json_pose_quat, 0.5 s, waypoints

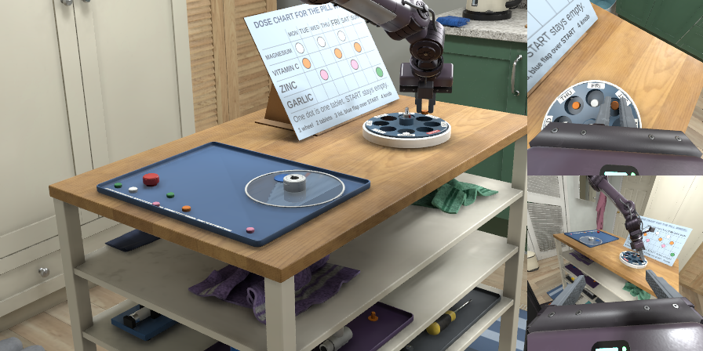R 357 -198 184, 9 97 -23, 96 -2 28, 110. L 571 165 58, 55 -7 -83, -13 -99 0, 15. Base. Camera -1182 375 564, 93 9 -36, 8 -100 -4
{"right": {"position": [0.357, -0.198, 0.184], "rotation": [0.348, -0.497, -0.607, -0.513], "gripper": 0.110}, "left": {"position": [0.571, 0.165, 0.058], "rotation": [0.016, 0.955, -0.061, 0.291], "gripper": 0.015}, "base": [0.000, 0.000, 0.000]}

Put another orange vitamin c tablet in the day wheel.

{"right": {"position": [0.356, -0.198, 0.184]}, "left": {"position": [0.570, 0.167, 0.049], "rotation": [0.017, 0.954, -0.061, 0.291], "gripper": 0.010}}
